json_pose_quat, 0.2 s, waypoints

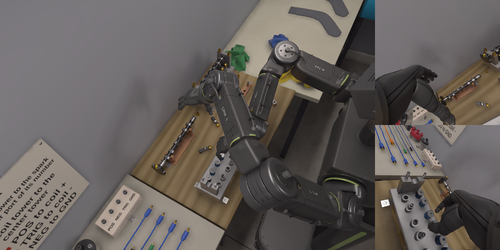R 449 108 142, -4 2 -100, 90 43 -3, 14, tips 12 20 104, 12 58 105, 6 36 60, -8 34 53, -18 33 48. L 565 88 373, 0 0 -100, -100 0 0, 81, tips 13 10 103, 18 -89 104, 3 -90 105, -11 -90 102, -24 -88 86. Base. Camera 275 560 1108, 33 -45 -83, -88 -46 -10
{"right": {"position": [0.449, 0.108, 0.142], "rotation": [0.023, -0.532, -0.847, 0.003], "gripper": 0.014, "thumb": [0.012, 0.020, 0.104], "index": [0.012, 0.058, 0.105], "middle": [0.006, 0.036, 0.060], "ring": [-0.008, 0.034, 0.053], "little": [-0.018, 0.033, 0.048]}, "left": {"position": [0.565, 0.088, 0.373], "rotation": [0.001, 0.707, -0.707, 0.000], "gripper": 0.081, "thumb": [0.013, 0.010, 0.103], "index": [0.018, -0.089, 0.104], "middle": [0.003, -0.090, 0.105], "ring": [-0.011, -0.090, 0.102], "little": [-0.024, -0.088, 0.086]}, "base": [0.000, 0.000, 0.000]}

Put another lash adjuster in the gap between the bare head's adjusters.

{"right": {"position": [0.471, 0.003, 0.179], "rotation": [0.027, -0.532, -0.846, 0.007], "gripper": 0.015, "middle": [0.006, 0.036, 0.061], "ring": [-0.008, 0.034, 0.055], "little": [-0.017, 0.033, 0.049]}, "left": {"position": [0.565, 0.087, 0.374], "rotation": [0.000, 0.707, -0.707, -0.001]}}
